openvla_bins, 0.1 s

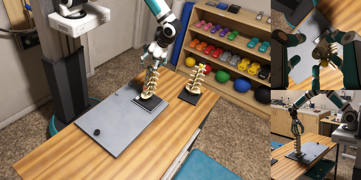R 82 -153 1082, -32 49 81, 61 76 -21, 73, tips 0 -45 146, 43 -13 147, 26 36 146, -26 36 147, -42 -14 146. Base. Camera 921, 8 -73 -68

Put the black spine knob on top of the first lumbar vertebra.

128 128 128 128 128 128 119 128 128 128 128 128 128 128 128 128 128 128 128 128 128 128 128 128 128
